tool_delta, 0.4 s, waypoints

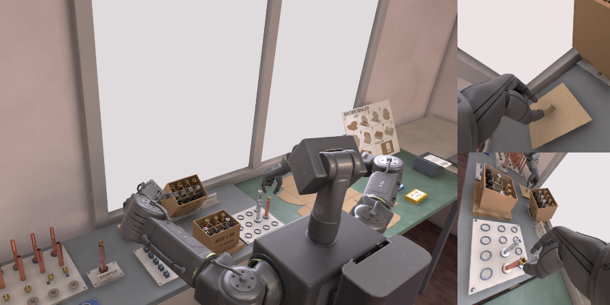R 220 819 1271, 0 100 0, -99 0 13, 13, tips 12 22 104, 13 57 105, 6 37 62, -9 34 56, -18 33 50. L -259 888 1154, -6 100 8, 68 10 -73, 9, tips 13 -24 105, 13 -54 106, 6 -36 63, -8 -34 56, -18 -33 51. Base. Camera 952, 4 46 88, 100 -8 0

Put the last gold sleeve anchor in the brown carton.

R501501535500500500501t500500500i500499500m500500500r500499500l500500500 L500500500t500500500i500500500m500500500r499500500l500500500 B500500500
